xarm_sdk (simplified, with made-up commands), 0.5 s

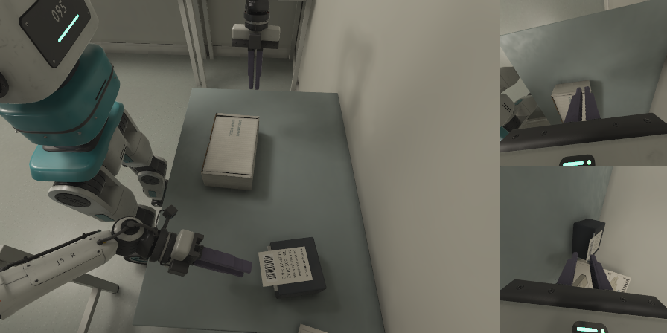R 517 -399 83, 90 -14 -41, 42 5 90, 30. L 535 138 163, -1 -24 -97, 100 -7 1, 7. Base. Camera 537 -519 703, -1 54 -84, 100 3 0
right.set_servo_cartesian([517.1, -399.0, 83.1, 114.6, 6.1, 83.9])
right.set_gripper_position(199)
left.set_servo_cartesian([534.8, 138.3, 162.7, 179.7, 14.1, 85.9])
left.set_gripper_position(49)
base.move(0.0, 0.0, 0.0)

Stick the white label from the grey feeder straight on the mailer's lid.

right.set_servo_cartesian([550.5, -394.3, 84.6, 114.4, 6.1, 84.5])
left.set_servo_cartesian([534.7, 138.4, 162.6, 179.7, 14.1, 85.9])
left.set_gripper_position(58)
base.move(0.1, 0.0, 0.0)
